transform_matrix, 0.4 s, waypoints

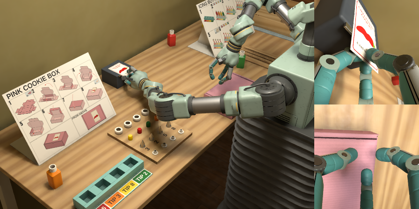R 373 4 160, 22 20 -95, 89 -43 12, 30, tips 0 -23 147, 20 12 147, -19 11 147. L 789 129 74, 93 -34 -16, 17 0 98, 1, tips 0 8 147, 7 -5 146, -7 -5 147. Base. Camera -390 1344 1123, 51 -62 -59, -77 -64 1
right matrix: 0.389 0.894 0.222 0.373 0.878 -0.433 0.203 0.004 0.278 0.116 -0.954 0.160; gripper: 0.030; thumb: 0.000 -0.023 0.147; index: 0.020 0.012 0.147; middle: -0.019 0.011 0.147
left matrix: 0.336 0.173 0.926 0.789 0.940 -0.003 -0.340 0.129 -0.056 0.985 -0.164 0.074; gripper: 0.001; thumb: 0.000 0.008 0.147; index: 0.007 -0.005 0.146; middle: -0.007 -0.005 0.147
base: 0.000 0.000 0.000

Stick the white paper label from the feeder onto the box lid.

right matrix: 0.389 0.894 0.222 0.373 0.879 -0.433 0.202 0.004 0.277 0.117 -0.954 0.160; gripper: 0.029
left matrix: 0.336 0.174 0.926 0.777 0.940 -0.003 -0.341 0.129 -0.057 0.985 -0.165 0.085; gripper: 0.000; thumb: 0.000 0.002 0.145; index: 0.004 -0.002 0.144; middle: -0.004 -0.002 0.145
